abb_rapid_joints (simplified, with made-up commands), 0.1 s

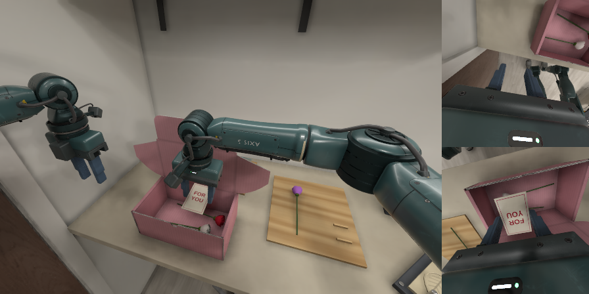R joints 90 3 -91 76 -94 85 -92, 481 70 160, 8 6 -100, 25 97 8, 57. L joints 103 59 -96 95 -82 95 -160, 474 326 229, -1 0 -100, -28 -96 0, 40. Torso joints 378. Base. Camera 118 2 546, 84 2 -54, 2 -100 0
T_ROB_R: MoveAbsJ [89.7,2.9,-90.7,76.4,-93.5,84.6,-91.8], v10, fine, tool0;
T_ROB_R: g_MoveTo 57.5;
T_ROB_L: MoveAbsJ [103.3,59.1,-96.4,95.0,-82.5,94.8,-160.4], v10, fine, tool0;
T_ROB_L: g_MoveTo 39.7;
Set_torso [377.5];
Set_base [0.0,0.0,0.0];

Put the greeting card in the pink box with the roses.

T_ROB_R: MoveAbsJ [88.7,-7.1,-91.1,61.4,-94.5,82.8,-95.2], v600, fine, tool0;
T_ROB_R: g_MoveTo 54.7;
Set_base [-0.1,0.0,0.0];
